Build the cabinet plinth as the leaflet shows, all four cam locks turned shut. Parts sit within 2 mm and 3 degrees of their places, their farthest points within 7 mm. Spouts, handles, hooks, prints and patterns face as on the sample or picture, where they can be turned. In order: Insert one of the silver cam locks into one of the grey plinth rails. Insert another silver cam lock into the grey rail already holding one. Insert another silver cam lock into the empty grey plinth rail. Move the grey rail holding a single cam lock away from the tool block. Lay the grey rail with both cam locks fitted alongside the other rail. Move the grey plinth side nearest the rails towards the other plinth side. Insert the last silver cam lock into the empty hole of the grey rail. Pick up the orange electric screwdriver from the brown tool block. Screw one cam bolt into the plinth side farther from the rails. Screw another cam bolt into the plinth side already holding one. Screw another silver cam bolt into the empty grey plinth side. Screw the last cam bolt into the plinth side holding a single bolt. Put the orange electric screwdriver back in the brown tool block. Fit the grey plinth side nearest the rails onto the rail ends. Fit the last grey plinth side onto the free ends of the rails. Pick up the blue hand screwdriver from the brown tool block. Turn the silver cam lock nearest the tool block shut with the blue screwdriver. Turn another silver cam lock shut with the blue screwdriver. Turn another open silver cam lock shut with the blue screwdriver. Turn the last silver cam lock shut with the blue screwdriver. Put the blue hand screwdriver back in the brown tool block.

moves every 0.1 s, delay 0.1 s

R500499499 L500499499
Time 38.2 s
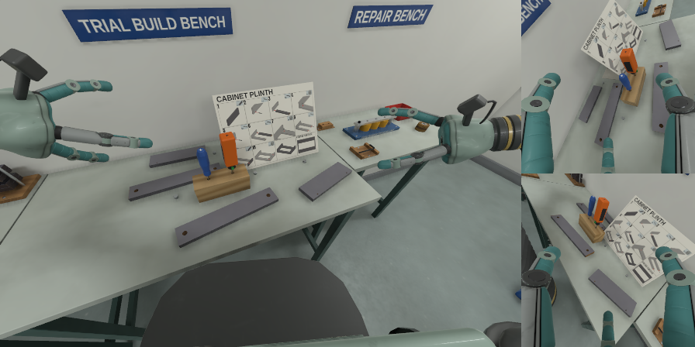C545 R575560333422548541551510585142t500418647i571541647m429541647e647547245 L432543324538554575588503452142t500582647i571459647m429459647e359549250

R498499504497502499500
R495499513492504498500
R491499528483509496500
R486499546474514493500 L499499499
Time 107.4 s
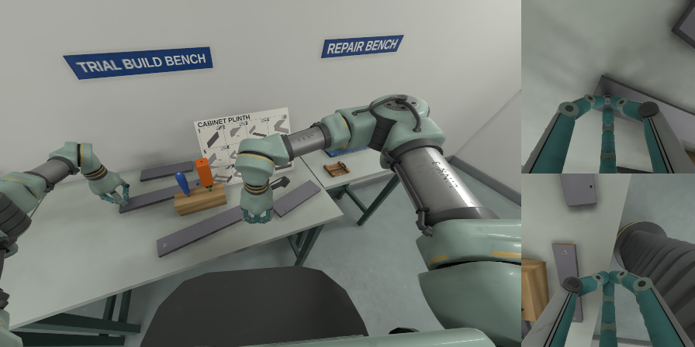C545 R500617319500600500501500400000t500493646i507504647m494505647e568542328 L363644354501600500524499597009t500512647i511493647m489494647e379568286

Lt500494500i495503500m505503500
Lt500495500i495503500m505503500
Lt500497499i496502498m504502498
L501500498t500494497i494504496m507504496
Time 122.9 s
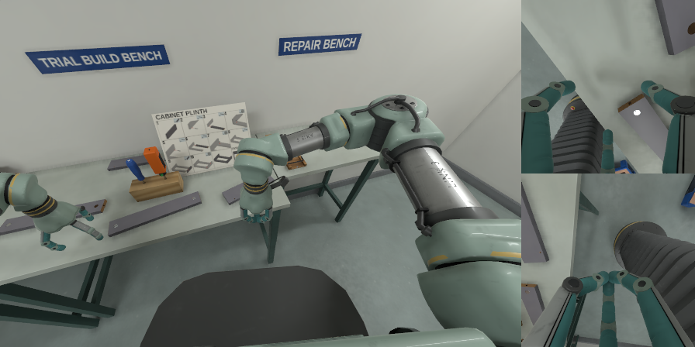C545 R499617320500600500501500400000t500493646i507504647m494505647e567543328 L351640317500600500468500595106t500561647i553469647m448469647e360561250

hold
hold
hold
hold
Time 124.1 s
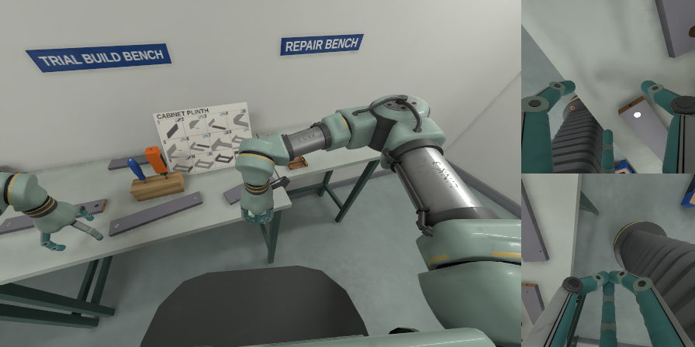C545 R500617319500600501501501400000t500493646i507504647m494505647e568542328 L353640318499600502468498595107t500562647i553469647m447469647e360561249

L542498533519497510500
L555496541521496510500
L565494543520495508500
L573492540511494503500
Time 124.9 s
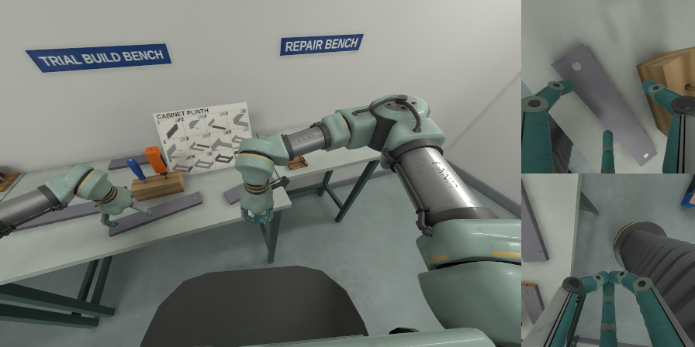C545 R500617319500600501501501400000t500493646i507504647m494505647e568542328 L385638340488597523461474588109t500563647i554469647m446468647e365566263

L540495508482497490500
L524496503489499494500
hold
L505498499498500498500
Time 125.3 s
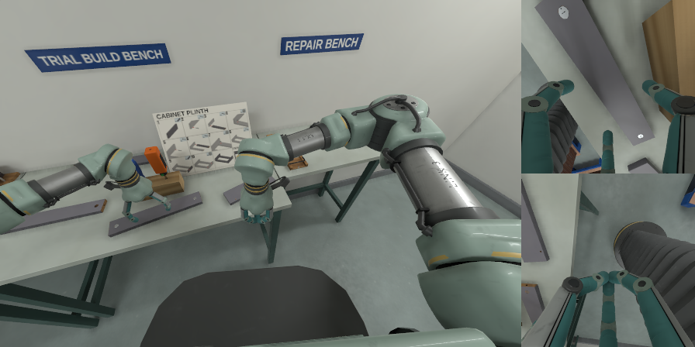C545 R500617319500600500501500400000t500493646i507504647m494505647e568542328 L400637343498600502455497589109t500563647i554469647m446468647e372567277

hold
hold
hold
hold
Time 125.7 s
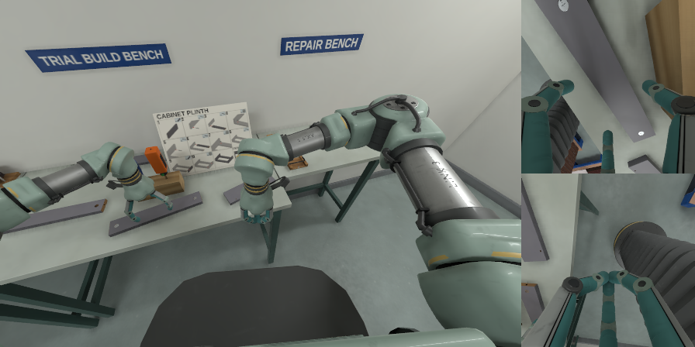C545 R500617319500600501501501400000t500493646i507504647m494505647e568542328 L401637343500600500455500589109t500563647i554469647m446468647e373567279

hold
Rm506497497
L500499499500500501500
hold
L500499499
hold
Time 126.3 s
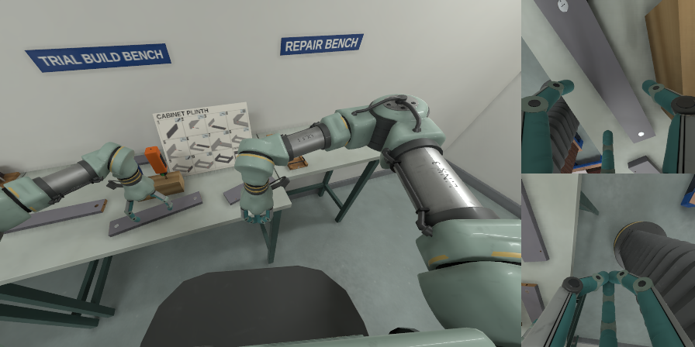C545 R500617319500600500501500400000t500493646i507504647m494505647e568542328 L401637343500600500455500589109t500563647i554469647m446468647e373567279

hold
L501505498
L500511498
L499519498
L499522498
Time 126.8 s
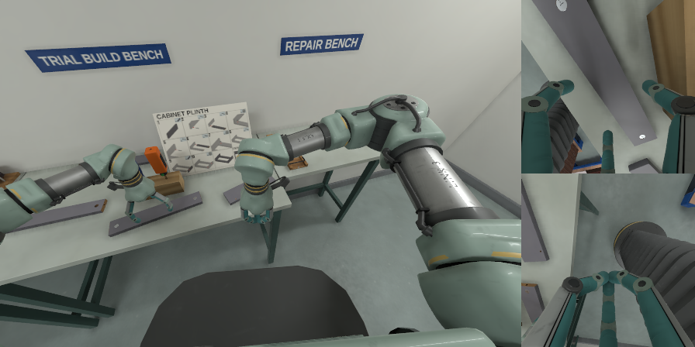C545 R500617319500600501501501400000t500493646i507504647m494505647e568542328 L400640343500600500455500589109t500563647i554469647m446468647e373568279

L500521499
L500519499
L501516499
L501513498
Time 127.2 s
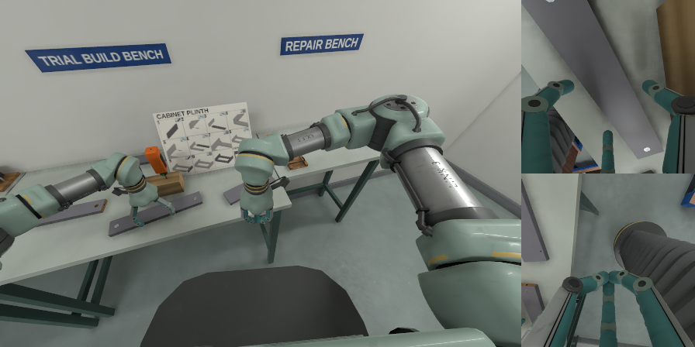C545 R500617319500600500501500400000t500493646i507504647m494505647e568542328 L400648343500600500455500590109t500563647i554469647m446468647e374572279

L501508498
hold
L501500499
Lt500494500i497502500m503502500
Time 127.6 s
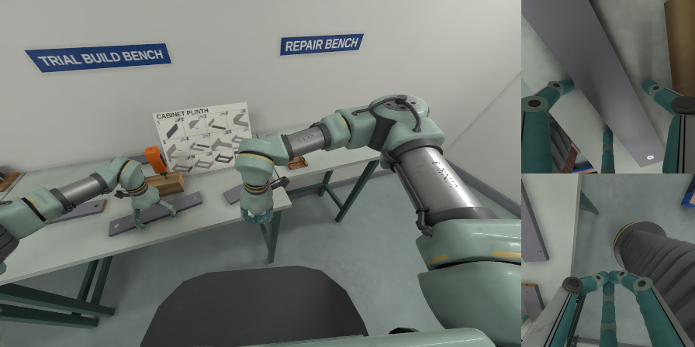C545 R500617319500600501501501400000t500493646i507504647m494505647e568542328 L400650343500600500455500589109t500563647i554469647m446468647e375574279

L501499499t500487500i491505500m510506500
Li491506500
Lt500495500i496502500m503502500
Lt500502500i497502500m503502500
Lt500497500i491505500m509505500
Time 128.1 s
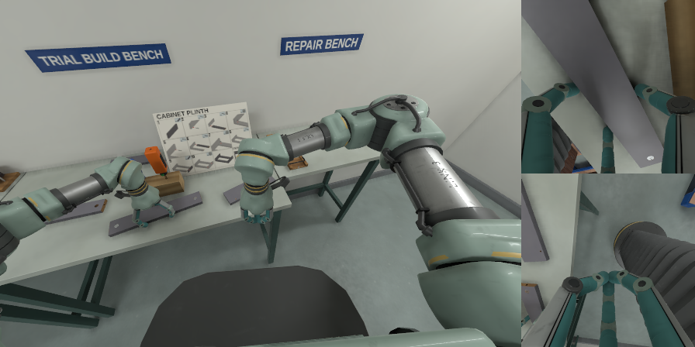C545 R500617319500600501501501400000t500493646i507504647m494505647e568542328 L400650343500600500455500589090t500552647i547473647m454473647e375574279

Lt500490499i484509498m516509498
Rm505497497 Lt500487498i484509497m517510497
Lt500484498i485510497m515510497
Lt500481497i489510497m511510497
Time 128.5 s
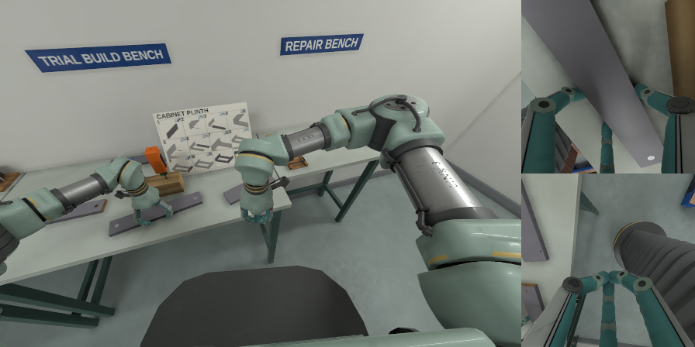C545 R500617319500600500501500400000t500493646i507504647m494504647e568542328 L400650343500600500455500590072t500550646i535477646m466477646e375574279

Rm505498497 Li492511498m508511498
Lt500483498i494511498m506512498
Li494512498
Ri495498498
Li495513498m505513498
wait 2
L501490499i496512498m504513498
L501482499
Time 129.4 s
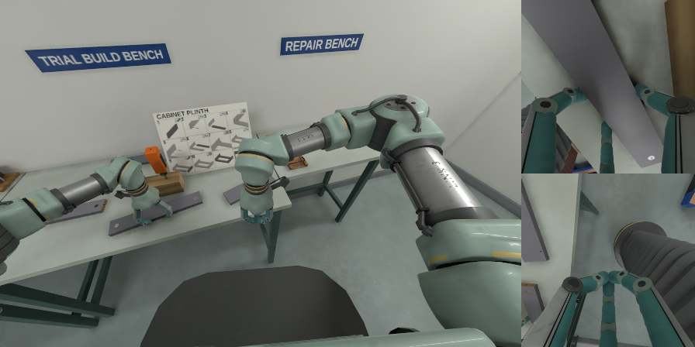C545 R500617319500600501501501400000t500493646i507505647m494505647e568542328 L400650343500600500455500590071t500551647i534478646m467478646e375574279

L500474499i497512498m503513498
L497471498502500501500
L486473496508501503500i498513498m502513498
L473478492515501506500
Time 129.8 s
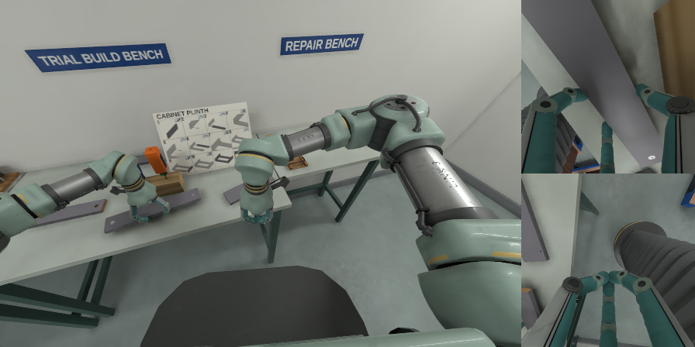C545 R500617319500600500501500400000t500493646i507505647m494505647e568542328 L399642343499600502456497590071t500551647i534479646m467479646e373570277

L453485488522502508500
L437491483526503510500i489508497m511508497
L426495480525503510500
L422498477521504509500
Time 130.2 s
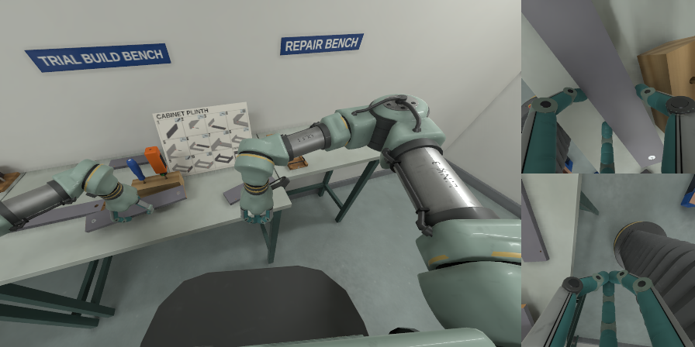C545 R500617319500600500501500400000t500493646i507505647m494505647e568542328 L384639340491597524459475587071t500551647i533478646m467478646e366568264

L421501475515504506500m509511497
L422503473509504504500i493510498m508512497
L422504470503504502500
L423505467498504500500
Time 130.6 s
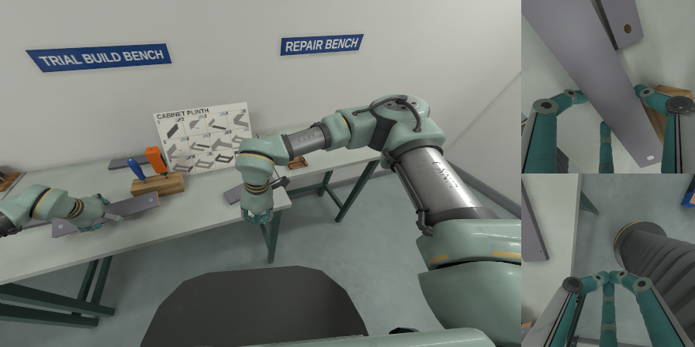C545 R500617319500600501501501400000t500493646i507505647m494505647e568542328 L359641333486591539465459584069t500550647i531477645m469477646e360563245

L424504462493504498500i494511498m507513498
Rt500504498 L427503457488504497500
L431502451484504496500
L437500447481504495500
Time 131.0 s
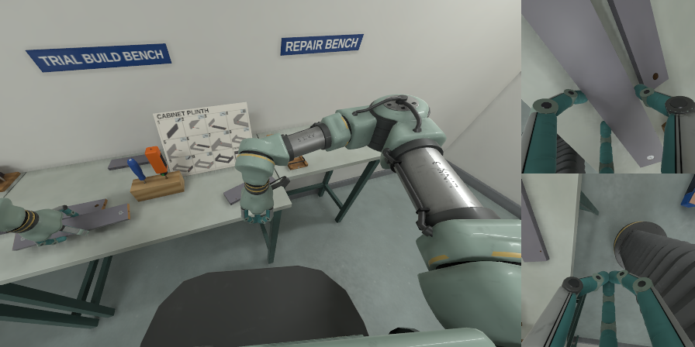C545 R500617319500600501501501400000t500493646i507505647m494505647e569542328 L331643319490595529468469589069t500550647i531477645m469477646e358561239

L446497444479504494500
L456494446479504494500e504506524
L468493454482503495500e504504525
L479493465486502496500i495512498m506513497
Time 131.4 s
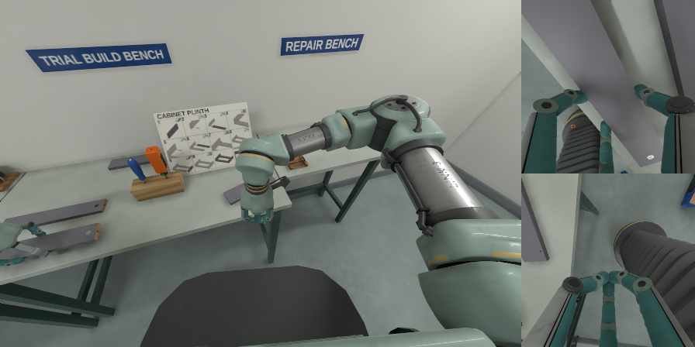C545 R500617319500600501501501400000t500493646i507505647m494505647e569542328 L315643301498600508470492595069t500550647i531477645m469477646e359562244

L489494479
L496495489
hold
hold
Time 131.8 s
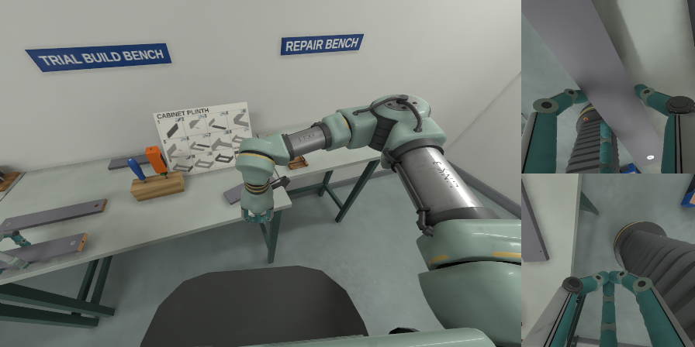C545 R500616319500600500501500400000t500493646i507505647m494505647e569542328 L312642296500600501471499596069t500550647i532478646m469477646e360562246

hold
Rt500505498
hold
Li496511498m505514497
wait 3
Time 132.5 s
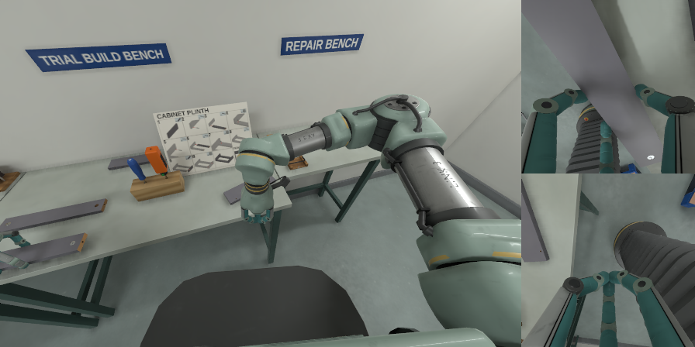C545 R500616319500600501501501400000t500494646i507505647m494505647e569542328 L312642296500600500471500596069t500551647i532478646m469478646e360562246

hold
L502497498
hold
Rt500504498
Li497512498m504514497
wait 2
L502504498
L502511498
L502515498
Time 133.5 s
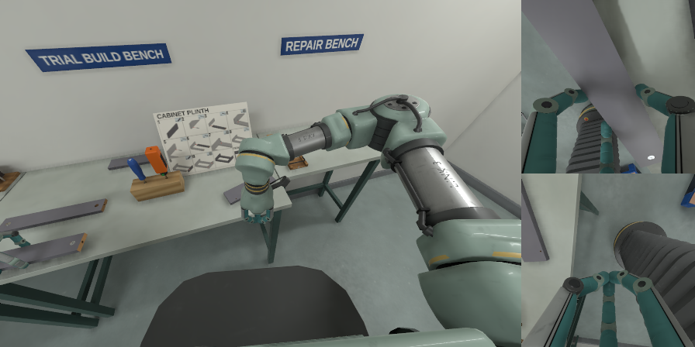C545 R500616319500600501501501400000t500494646i507505647m494505647e569542328 L312643296500600500471500596069t500551647i532479646m469479646e360562247

L501515498
L501513498
L501510498
L502505498i498511499m503513498
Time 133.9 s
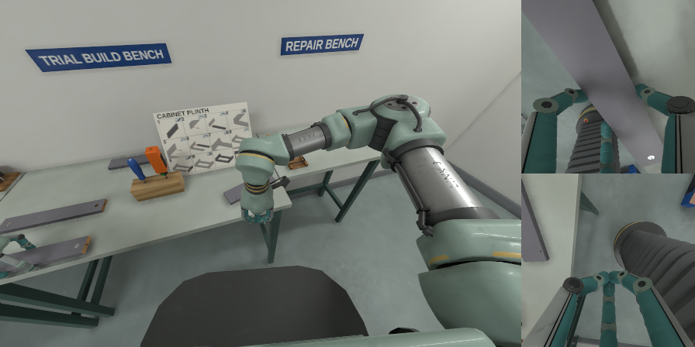C545 R500616319500600500501500400000t500494646i507505647m494505647e569542328 L312648295500600500471500596069t500551647i532479646m469479646e361565248

L502502499t500486498i498508499m505506498
Lt500495500i499503500m501503500
Lt500501500i501500500m499500500
Lt500502500i502499500m497500500
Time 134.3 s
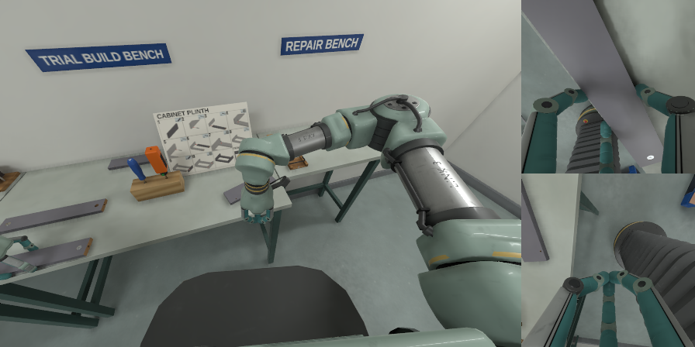C545 R500616319500600501501501400000t500494646i507505647m494505647e569542328 L312650295500600501471499596071t500552647i532478646m469477646e361566249

Lt500503500i503499500m496499500
Lt500504500i504498500m495499500
Lt500512499i517492500m481492500
Lt500511500i518492501m481492501
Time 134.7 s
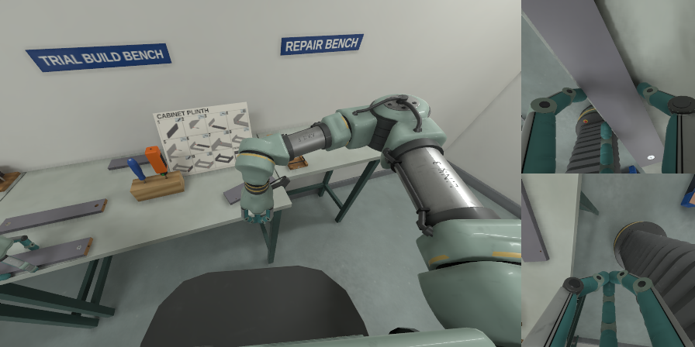C545 R500616319500600500501500400000t500494646i507505647m494505647e569542328 L312650295500600501471499596082t500558647i537476646m462475646e361566249

Lt500506500
Lt500499500m493498500
Lt500496500
hold
hold
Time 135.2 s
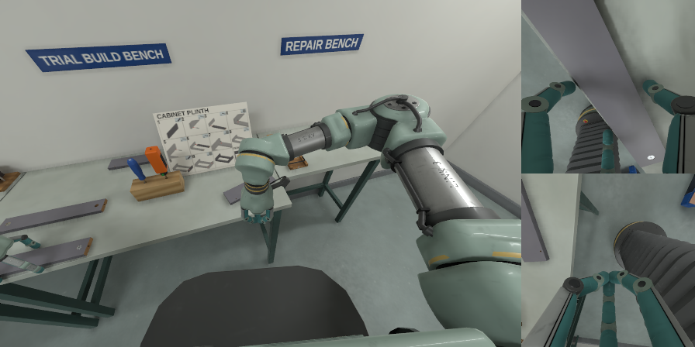C545 R500616319500600501501501400000t500494646i507505647m494505647e569542328 L312650295500600501471499596106t500561647i552469647m447470647e361566249

Rt500503498
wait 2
R501499499500500503500 L502489498
R502499499500500506500 L502480499t500504500i504498500m496498500
R502499499499500510500 L503471501501499500500t500507500i507497500m494496500
R503499499499500513500 L507468506504499500500
R504500500498500516500 L516472519511499499500m497498500
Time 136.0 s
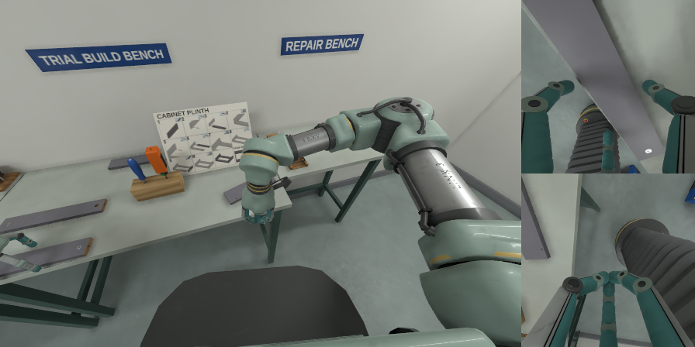C545 R500616319495600500501500400000t500494646i507505647m494505647e572544328 L312646296500600501471499596112t500564647i555468647m444468647e360564247

R504500500498500519500 L526479533519499499500
R504500500498500522500 L536485549524499498500
R504500500497500524500 L543488558526498498500
R503500500497500526500 L548489564525497497500
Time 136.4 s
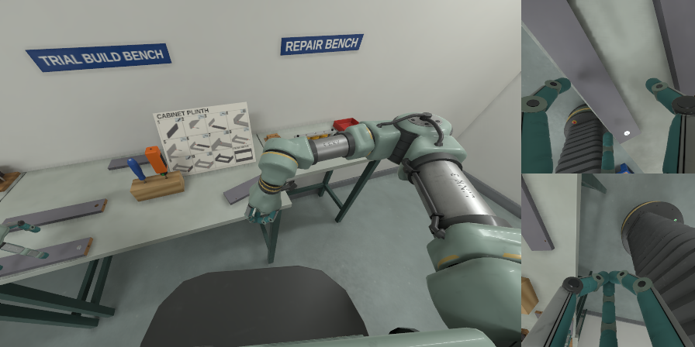C545 R500617320476597498502498400000t500494646i507505647m494505647e584551325 L318639305500599516470484594119t500568647i559466647m442466647e358559241

R503501502497500526500 L551490566521497496500
R501501505497501525500 L553491566515497496500
R500502508497501523500 L555493565509497496500
R498503511499501520500t500504498 L554494561503497497500
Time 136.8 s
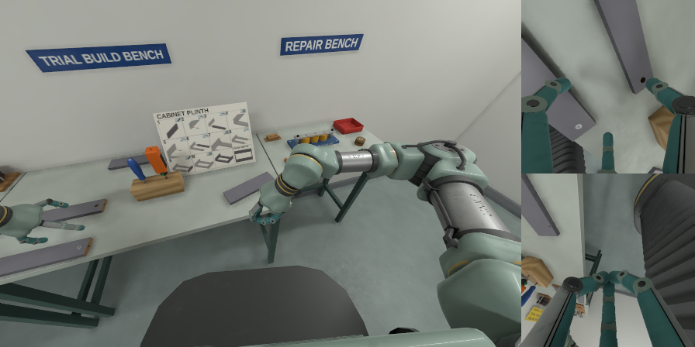C545 R500617320450586494503495400000t500494646i507505647m494505647e599564318 L333636327503592539466464587120t500568647i559466647m442466647e358560241

R497504512500500517500 L551495555499497498500
R497504513501500514500 L542496543497497499500
R497504512502500511500 L531496530496498499500
R498503508 L519497517
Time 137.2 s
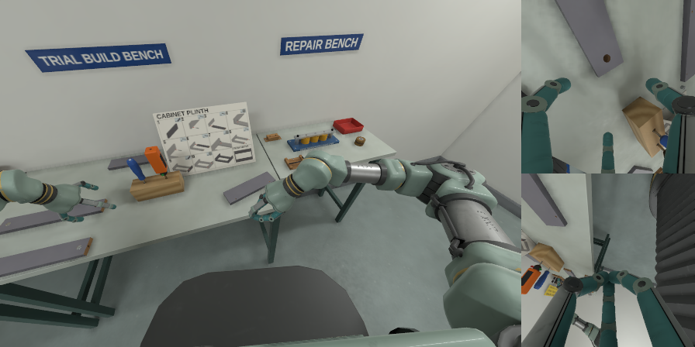C545 R498618324433574494503494400000t500494646i507505647m494505647e606574311 L350635346504591540462464585120t500568647i559466647m442466647e362565256

hold
hold
hold
hold
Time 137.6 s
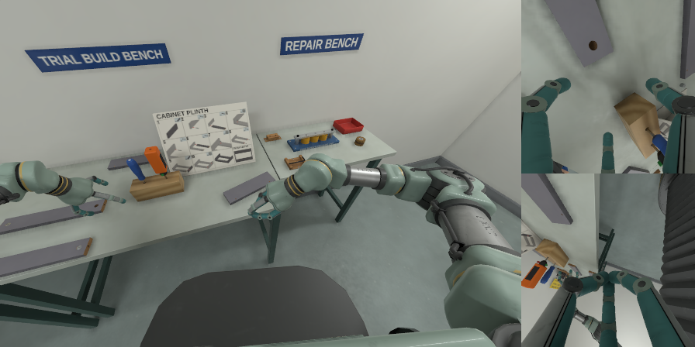C545 R497619326430571495503496400000t500494646i507505647m494505647e606575311 L353635349504592538461466586120t500568647i559466647m442466647e363565258

hold
hold
hold
R502499499
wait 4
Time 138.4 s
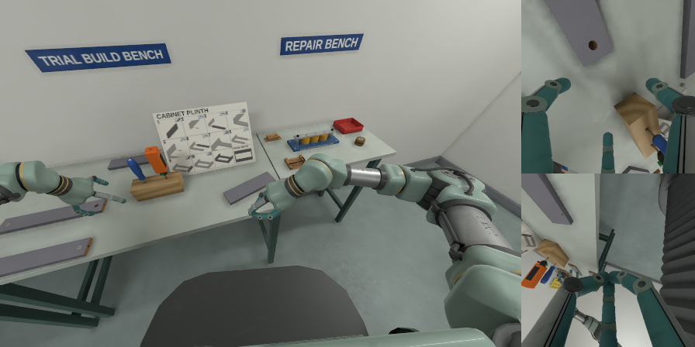C545 R497619326430571495503496400000t500494646i507505647m494505647e607575311 L354635350504592538461466586120t500568647i559466647m442466647e363565259

B502505498
B506514494
B510525490
B514534486
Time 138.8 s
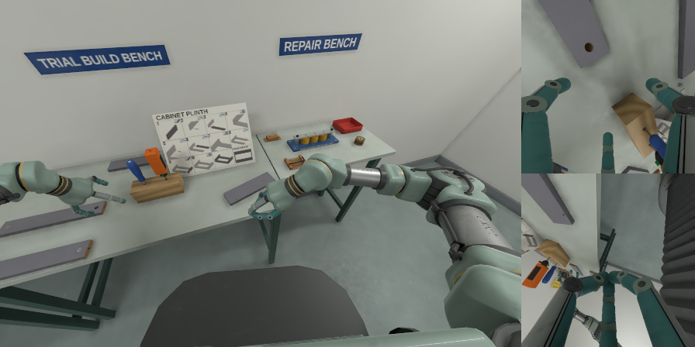C545 R496619327429570495503496400000t500494646i507505647m494505647e604575312 L352634350504592539461466585120t500568647i559466647m442466647e360565259

B518543483
B522550480
B524556478
B526559476
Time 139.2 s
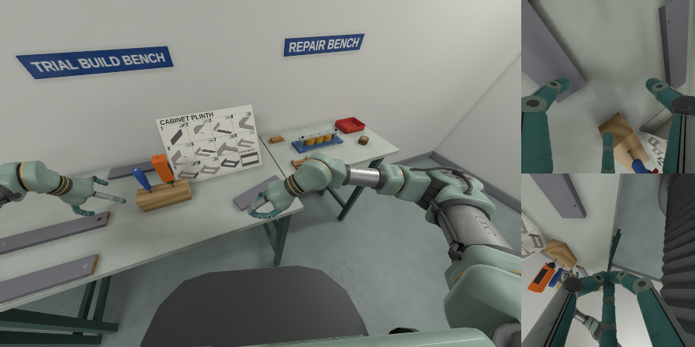C545 R497619327430571495503496400000t500494646i507505647m494505647e606575311 L353635350504592538461466586120t500568647i559466647m442466647e363565259

B527561475
B527561475
B526560476
B524556477
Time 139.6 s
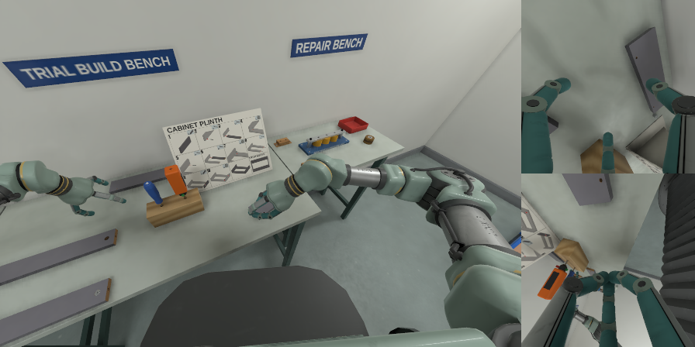C545 R497619326430571495503496400000t500494646i507505647m494505647e609575311 L354635350505592538461466586120t500568647i559466647m442466647e366565256

B522551479
B519545482
B516537485
B512527489
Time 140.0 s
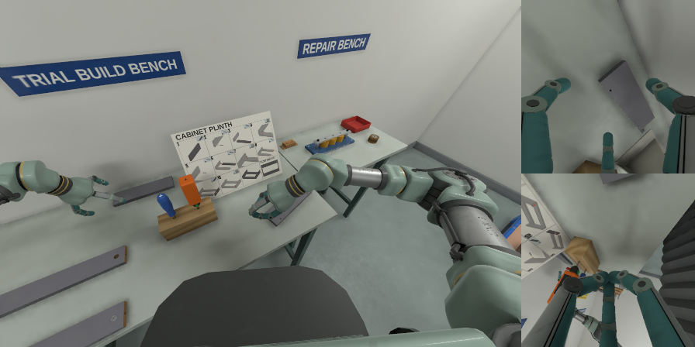C545 R498619326430571495503496400000t500494646i507505647m494505647e610575310 L354635349505592538461466586120t500568647i559466647m442466647e366565257

B507517493
B503507497
hold
hold
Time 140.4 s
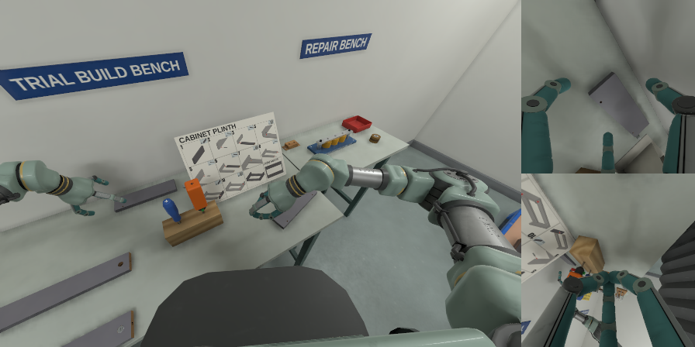C545 R498619326430571495503496400000t500494646i507505647m494505647e609575310 L355635349505592538461466586120t500568647i559466647m442466647e364565258

hold
hold
hold
hold
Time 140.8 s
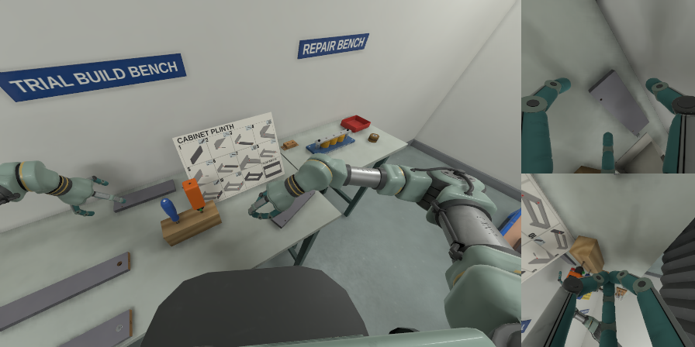C545 R497619326429571495503496400000t500494646i507505647m494505647e606575311 L353635350504592538461466586120t500568647i559466647m442466647e362565259

hold
hold
hold
hold
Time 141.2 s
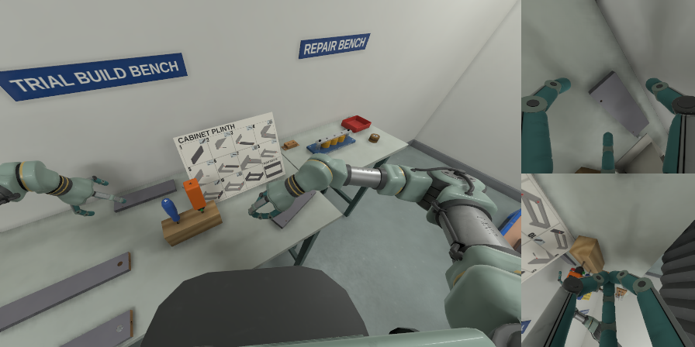C545 R497619326430571495503496400000t500494646i507505647m494505647e607575311 L354635350504592538461466586120t500568647i559466647m442466647e363565258

hold
hold
L507499505498499500500
L515499512495499500500
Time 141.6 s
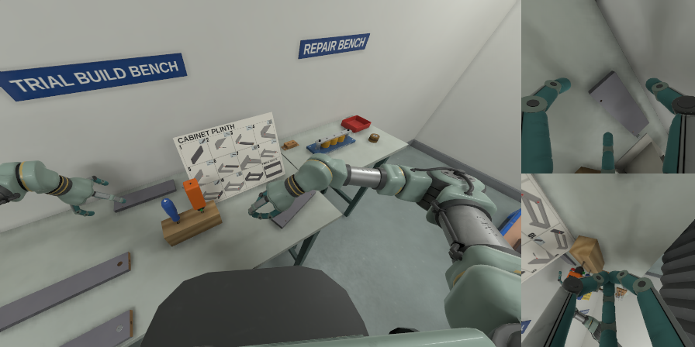C545 R497619326430571495503496400000t500494646i507505647m494505647e607575311 L354635350504592538461467586120t500568647i559466647m442466647e363565259

L530500524489497500500
L541501532484496500500
L551502536478495501500
L554503534475494502500
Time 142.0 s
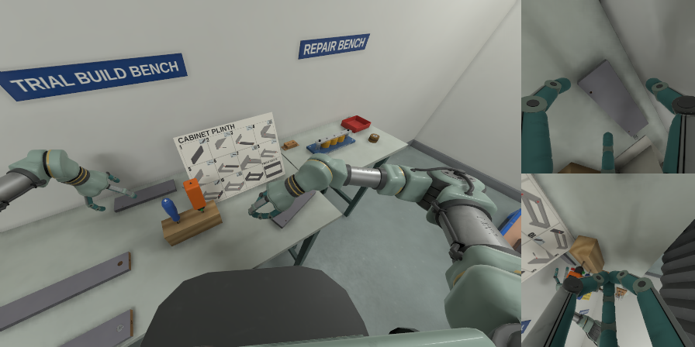C545 R497619326430571495503496400000t500494646i507505647m494505647e607575311 L362636357504596527458477588120t500568647i559466647m442466647e367566269

L548502525477494503500
L538501515482495503500
L523499506489497503500
hold
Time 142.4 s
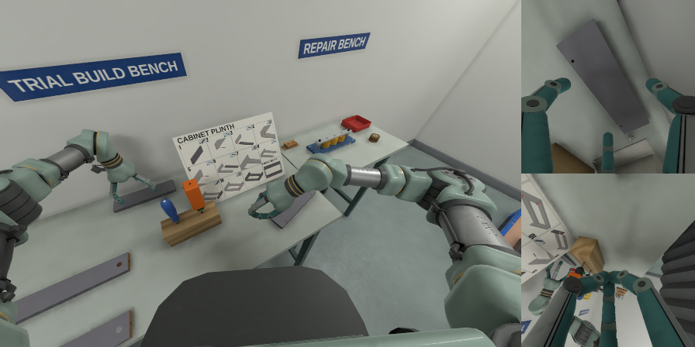C545 R497619326430571495503496400000t500494646i507505647m494505647e606575310 L376637364501600503453498588120t500568647i559466647m442466647e382565291

hold
hold
hold
hold
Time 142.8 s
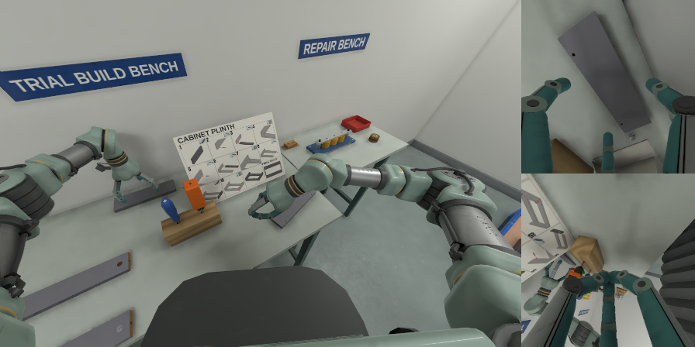C545 R497619326430571495503496400000t500494646i507505647m494505647e607575310 L378637365500600500452500588120t500568647i559466647m442466647e386565295

hold
hold
hold
hold
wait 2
